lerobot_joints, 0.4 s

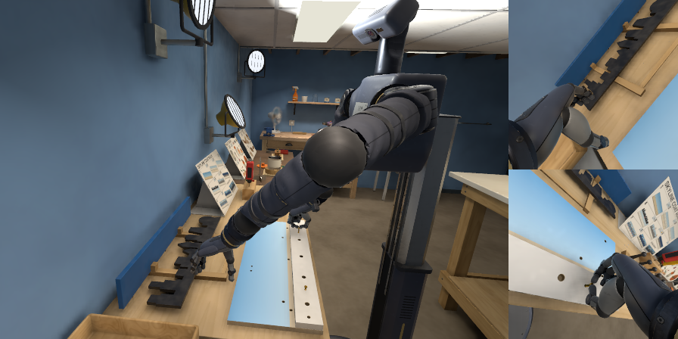R joints 9 44 -82 119 -17 -90 96, 250 -192 54, -11 -15 -98, 96 -27 -7, 0, tips 17 35 107, 19 53 108, 6 44 68, -10 41 61, -21 40 55. L joints 76 51 -122 97 21 -27 78, 522 239 124, 0 0 -100, -94 34 0, 84, tips 15 3 124, 21 -96 125, 4 -96 125, -13 -97 122, -28 -97 106. Torso joints 930. Base. Camera 375 884 614, 7 -96 -27, -100 -8 4
{"right_j1.pos": 9.2, "right_j2.pos": 44.4, "right_j3.pos": -81.8, "right_j4.pos": 119.5, "right_j5.pos": -16.5, "right_j6.pos": -89.9, "right_j7.pos": 96.1, "right_grip.pos": 0, "right_thumb_x.pos": 17.3, "right_thumb_y.pos": 34.6, "right_thumb_z.pos": 106.6, "right_index_x.pos": 18.9, "right_index_y.pos": 53.4, "right_index_z.pos": 108.0, "right_middle_x.pos": 6.4, "right_middle_y.pos": 43.7, "right_middle_z.pos": 68.2, "right_ring_x.pos": -10.3, "right_ring_y.pos": 41.2, "right_ring_z.pos": 60.6, "right_little_x.pos": -21.3, "right_little_y.pos": 40.2, "right_little_z.pos": 55.1, "left_j1.pos": 75.6, "left_j2.pos": 50.7, "left_j3.pos": -121.9, "left_j4.pos": 97.0, "left_j5.pos": 20.8, "left_j6.pos": -27.1, "left_j7.pos": 77.6, "left_grip.pos": 87, "left_thumb_x.pos": 14.7, "left_thumb_y.pos": 2.6, "left_thumb_z.pos": 123.9, "left_index_x.pos": 21.0, "left_index_y.pos": -96.2, "left_index_z.pos": 125.3, "left_middle_x.pos": 4.0, "left_middle_y.pos": -95.6, "left_middle_z.pos": 125.2, "left_ring_x.pos": -12.8, "left_ring_y.pos": -96.5, "left_ring_z.pos": 121.5, "left_little_x.pos": -28.0, "left_little_y.pos": -96.9, "left_little_z.pos": 106.2, "t1.pos": 930.2, "forward.pos": 0.0, "left.pos": 0.0, "turn_left.pos": 0.0}

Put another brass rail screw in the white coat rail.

{"right_j1.pos": 9.1, "right_j2.pos": 44.8, "right_j3.pos": -81.3, "right_j4.pos": 117.9, "right_j5.pos": -15.3, "right_j6.pos": -86.7, "right_j7.pos": 96.7, "right_grip.pos": 0, "right_thumb_x.pos": 18.0, "right_thumb_y.pos": 37.1, "right_thumb_z.pos": 105.4, "right_index_x.pos": 18.9, "right_index_y.pos": 50.8, "right_index_z.pos": 106.6, "right_middle_x.pos": 6.3, "right_middle_y.pos": 43.6, "right_middle_z.pos": 68.9, "right_ring_x.pos": -10.5, "right_ring_y.pos": 41.4, "right_ring_z.pos": 60.4, "right_little_x.pos": -20.8, "right_little_y.pos": 40.1, "right_little_z.pos": 55.0, "left_j1.pos": 75.6, "left_j2.pos": 50.7, "left_j3.pos": -121.9, "left_j4.pos": 97.0, "left_j5.pos": 20.7, "left_j6.pos": -27.1, "left_j7.pos": 77.6, "left_grip.pos": 87, "left_thumb_x.pos": 14.8, "left_thumb_y.pos": 3.4, "left_thumb_z.pos": 123.9, "left_index_x.pos": 21.0, "left_index_y.pos": -96.3, "left_index_z.pos": 125.3, "left_middle_x.pos": 4.0, "left_middle_y.pos": -95.5, "left_middle_z.pos": 125.2, "left_ring_x.pos": -12.8, "left_ring_y.pos": -96.9, "left_ring_z.pos": 121.5, "left_little_x.pos": -27.9, "left_little_y.pos": -96.1, "left_little_z.pos": 106.3, "t1.pos": 930.2, "forward.pos": 0.0, "left.pos": 0.0, "turn_left.pos": 0.0}
